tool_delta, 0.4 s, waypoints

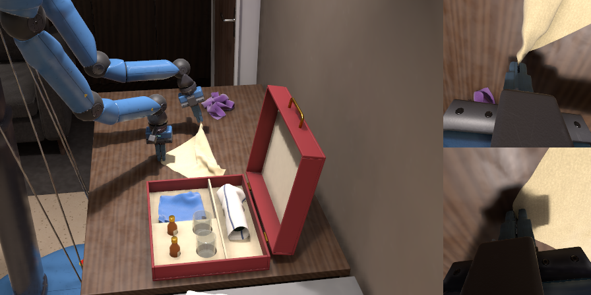R -211 1159 1779, 4 100 0, 100 -4 4, 7. L -73 1100 1977, 32 94 -6, -94 31 -11, 1. Base. Camera 1172, 1 53 85, 100 -1 0

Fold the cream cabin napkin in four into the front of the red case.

R499502503501500500497 L500499501500500500499 B500500500
